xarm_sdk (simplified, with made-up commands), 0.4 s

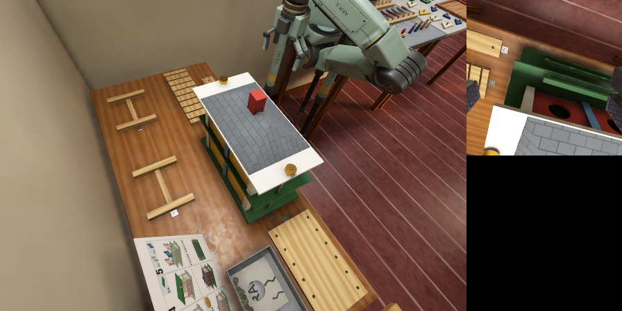R 432 -137 342, 0 0 -100, 50 87 0, 120. Base. Camera 1119 -164 771, -54 -7 -84, -23 97 7
arm.set_servo_cartesian([431.7, -136.9, 341.9, -179.9, -0.1, 150.1])
arm.set_gripper_position(847)
base.move(0.0, 0.0, 0.0)

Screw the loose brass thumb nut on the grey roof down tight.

finish()
